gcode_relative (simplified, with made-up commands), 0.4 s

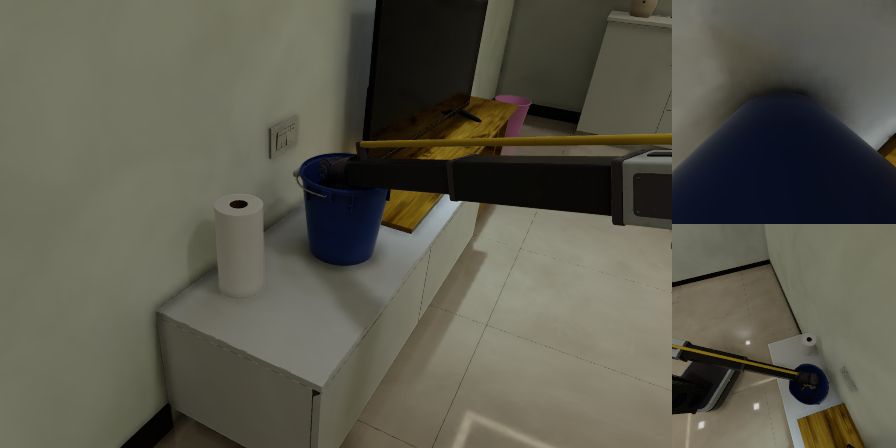R 315 -1017 43, 10 -7 -99, -32 -95 4, 40. Camera 802 162 793, -36 -79 -49, -92 38 6

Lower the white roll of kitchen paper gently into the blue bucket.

G91 G1 X-3.6 Y1.9 Z26.5
